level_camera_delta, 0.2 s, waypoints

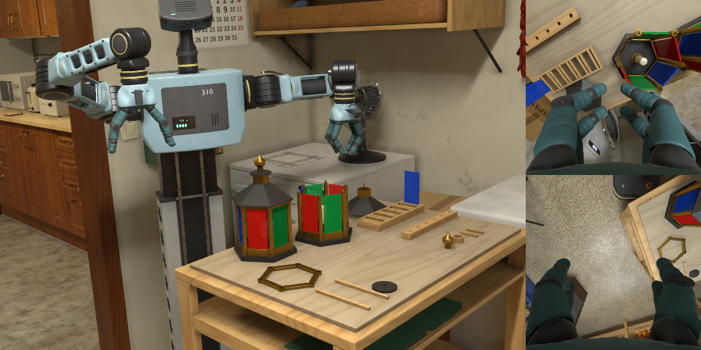R -289 243 1359, 0 100 0, 95 0 32, 112, tips 19 -66 131, 19 66 131, -19 66 131, -19 -66 131. L 218 361 1741, -2 100 -1, -95 -2 -30, 17, tips 19 17 131, 19 -17 131, -19 -17 131, -19 17 131. Base. Camera 616, -1 24 97, 100 6 0

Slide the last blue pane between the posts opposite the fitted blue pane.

R500500499500500500500 L570520550501483500499t500500500i500501500m500500500r500500500 B500500500
